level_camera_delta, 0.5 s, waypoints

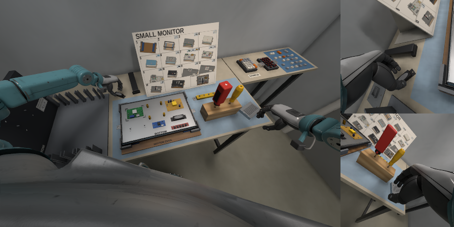R 388 438 234, -3 99 17, -16 -17 97, 34, tips 15 23 125, 21 72 125, 4 71 125. L -315 532 487, -1 100 0, -40 0 -92, 33, tips 15 -23 124, 21 -71 125, 4 -71 125. Base. Head 16 58. Camera 563, 0 85 53, 100 0 0

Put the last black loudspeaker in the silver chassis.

R500500500500500500501t500499500i500500500m500500500 L502522501500500500501t500500500i501500500m500500500
